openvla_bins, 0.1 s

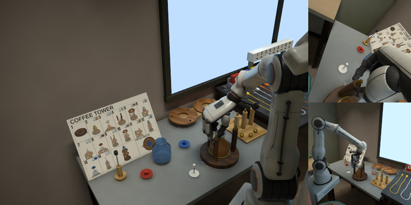R 274 161 1202, 6 86 50, -99 13 -10, 2, tips 10 49 177, 33 81 178, 10 63 99, -14 59 88, -31 58 79. Base. Camera 935, -7 -85 -52

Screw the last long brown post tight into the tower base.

128 128 128 128 128 128 0 129 128 128 127 128 128 128 128 128 128 128 128 128 128 128 128 128 128
